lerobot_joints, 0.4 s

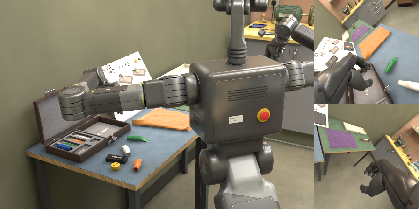R joints 65 82 -37 124 73 -89 46, 399 -375 285, 1 -1 -100, 99 -17 1, 36, tips 15 21 125, 21 72 125, 4 73 125, -12 73 122, -27 75 109. L joints 66 75 -67 102 102 -57 -32, 448 334 128, 0 0 -100, -62 78 0, 28, tips 15 -25 125, 24 -68 125, 7 -68 125, -10 -40 66, -22 -39 60. Torso joints 303. Base. Camera -1263 649 862, 89 -26 -37, -29 -96 -2
{"right_j1.pos": 64.9, "right_j2.pos": 81.7, "right_j3.pos": -36.8, "right_j4.pos": 123.7, "right_j5.pos": 73.2, "right_j6.pos": -89.2, "right_j7.pos": 46.4, "right_grip.pos": 38, "right_thumb_x.pos": 15.2, "right_thumb_y.pos": 21.1, "right_thumb_z.pos": 124.7, "right_index_x.pos": 21.0, "right_index_y.pos": 72.2, "right_index_z.pos": 125.1, "right_middle_x.pos": 4.1, "right_middle_y.pos": 72.6, "right_middle_z.pos": 125.2, "right_ring_x.pos": -12.4, "right_ring_y.pos": 72.6, "right_ring_z.pos": 121.7, "right_little_x.pos": -27.5, "right_little_y.pos": 75.0, "right_little_z.pos": 109.0, "left_j1.pos": 66.5, "left_j2.pos": 75.0, "left_j3.pos": -66.9, "left_j4.pos": 101.7, "left_j5.pos": 101.9, "left_j6.pos": -57.0, "left_j7.pos": -31.7, "left_grip.pos": 29, "left_thumb_x.pos": 15.0, "left_thumb_y.pos": -25.4, "left_thumb_z.pos": 124.5, "left_index_x.pos": 23.8, "left_index_y.pos": -68.5, "left_index_z.pos": 125.0, "left_middle_x.pos": 6.5, "left_middle_y.pos": -68.2, "left_middle_z.pos": 125.2, "left_ring_x.pos": -9.5, "left_ring_y.pos": -40.2, "left_ring_z.pos": 66.0, "left_little_x.pos": -21.5, "left_little_y.pos": -39.0, "left_little_z.pos": 59.8, "t1.pos": 303.3, "forward.pos": 0.0, "left.pos": 0.0, "turn_left.pos": 0.0}

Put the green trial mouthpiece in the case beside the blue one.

{"right_j1.pos": 64.8, "right_j2.pos": 81.8, "right_j3.pos": -36.9, "right_j4.pos": 123.5, "right_j5.pos": 73.2, "right_j6.pos": -89.1, "right_j7.pos": 46.3, "right_grip.pos": 38, "right_thumb_x.pos": 15.2, "right_thumb_y.pos": 21.3, "right_thumb_z.pos": 124.6, "right_index_x.pos": 20.9, "right_index_y.pos": 71.3, "right_index_z.pos": 125.4, "right_middle_x.pos": 4.1, "right_middle_y.pos": 72.5, "right_middle_z.pos": 125.2, "right_ring_x.pos": -12.4, "right_ring_y.pos": 72.6, "right_ring_z.pos": 121.7, "right_little_x.pos": -27.4, "right_little_y.pos": 74.9, "right_little_z.pos": 109.0, "left_j1.pos": 66.5, "left_j2.pos": 74.8, "left_j3.pos": -66.9, "left_j4.pos": 101.7, "left_j5.pos": 101.8, "left_j6.pos": -57.0, "left_j7.pos": -31.6, "left_grip.pos": 29, "left_thumb_x.pos": 14.9, "left_thumb_y.pos": -25.5, "left_thumb_z.pos": 124.5, "left_index_x.pos": 23.9, "left_index_y.pos": -69.2, "left_index_z.pos": 125.9, "left_middle_x.pos": 6.5, "left_middle_y.pos": -68.3, "left_middle_z.pos": 125.1, "left_ring_x.pos": -9.6, "left_ring_y.pos": -40.3, "left_ring_z.pos": 65.4, "left_little_x.pos": -21.4, "left_little_y.pos": -39.0, "left_little_z.pos": 59.9, "t1.pos": 303.3, "forward.pos": 0.5, "left.pos": -0.3, "turn_left.pos": 0.0}
